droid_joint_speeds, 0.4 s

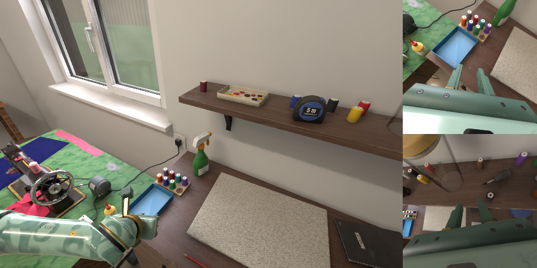R joints 65 49 -4 109 165 161 -52, 489 -412 1327, 66 1 -75, 1 -100 -1, 34. L joints 34 65 -74 136 31 -94 -61, 377 283 947, 66 14 -74, 21 -98 -1, 34. Torso joints 420. Base. Head 18 34. Camera 124 27 1476, 79 26 -56, 31 -95 0

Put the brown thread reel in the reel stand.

[0.14, -0.09, 0.21, -0.62, 0.00, -0.19, -0.63, 0.69, 0.00, 0.00, 0.00, 0.00, 0.00, 0.00, 0.00, 0.69, 0.000, 0.000, 0.000, 0.000, 0.00, 0.00]
